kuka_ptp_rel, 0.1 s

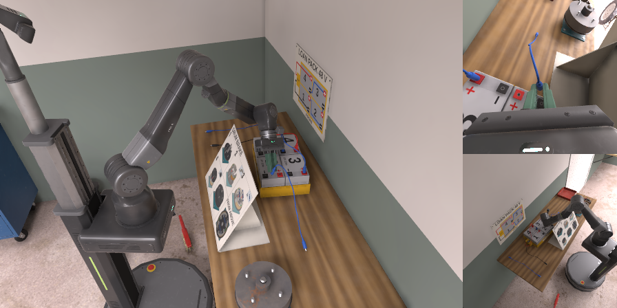R joints -39 54 78 -35 73 110, 566 185 153, 10 -62 -78, -82 -50 29, 11. Torso joints 523. Base. Camera 525 -834 1013, -9 79 -61, 100 7 -6

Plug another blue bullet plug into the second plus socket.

PTP_REL {A1 -0.65, A2 0.87, A3 -1.19, A4 -1.75, A5 0.86, A6 4.02}
GRIP(0.0)
